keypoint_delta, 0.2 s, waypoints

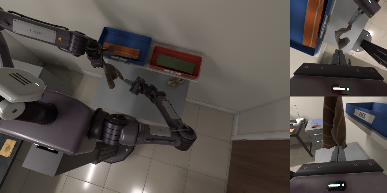R -123 985 394, -78 38 49, 50 -8 86, 2. L -239 803 432, 4 99 10, 4 10 -99, 2. Base. Camera 2041, 0 96 28, 100 0 0

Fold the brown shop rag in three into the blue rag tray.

R511430509511550454508549466 L468490500515499492526497500 B500500500
